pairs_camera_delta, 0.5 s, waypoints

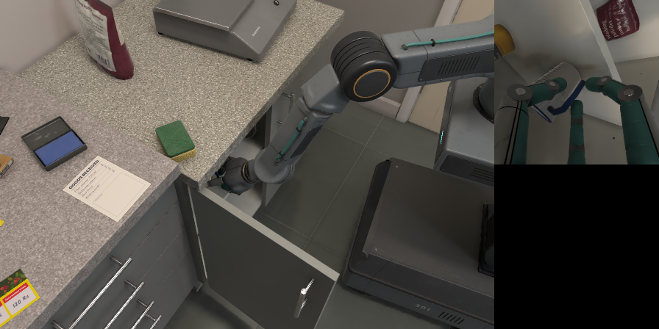R -77 45 1185, -56 16 81, -15 95 -29, 29, tips 0 -23 146, 19 11 147, -20 12 146. Camera 1467, 0 -60 -80

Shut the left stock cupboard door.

position x=+24 y=-3 z=-30 grip=+8 thumb thumb_x=+0 thumb_y=-4 thumb_z=+0 index index_x=+4 index_y=+2 index_z=+0 middle middle_x=-3 middle_y=+2 middle_z=+1
